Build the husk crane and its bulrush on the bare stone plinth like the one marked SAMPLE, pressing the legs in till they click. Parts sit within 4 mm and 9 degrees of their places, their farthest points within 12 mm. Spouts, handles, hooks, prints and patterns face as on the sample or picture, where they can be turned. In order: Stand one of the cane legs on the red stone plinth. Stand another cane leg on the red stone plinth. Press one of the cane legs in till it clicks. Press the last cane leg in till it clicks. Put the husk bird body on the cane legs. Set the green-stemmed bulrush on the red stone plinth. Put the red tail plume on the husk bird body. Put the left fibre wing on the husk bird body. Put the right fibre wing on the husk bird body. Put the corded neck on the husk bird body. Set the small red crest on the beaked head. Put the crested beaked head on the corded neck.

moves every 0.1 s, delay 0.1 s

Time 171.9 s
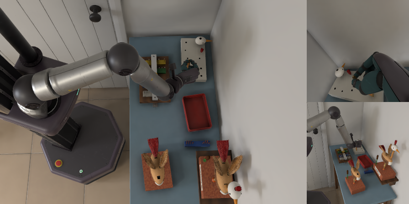C572 R540806402503551586600499497000t515537624i516554625m507543568r491540560l479539555e474703353

R498473498500501500500t501509497i502490496m500500497r500500497l500501498
R497469497
R497475497m500500497r499501498l500501498
hold
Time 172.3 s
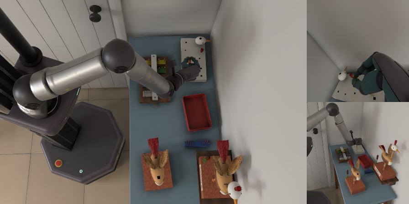C572 R540798401504551586600499496000t515537624i517554625m507544565r490540557l479540552e471696352

R498494499
Rm500501499r500502499l500501499
hold
hold
hold
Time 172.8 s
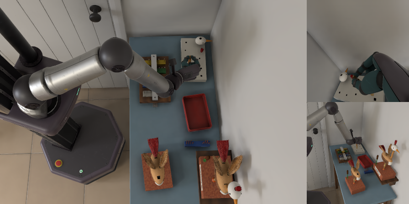C572 R539796401504551586600499496000t515537624i517554625m507545563r490542556l478542551e470694352

R494485493500505499500e491485504
R488470486500509499500e481469503
R480455477500515499500e469453503
R475448471500519500500e461447501
R472446466500522500500e454445501
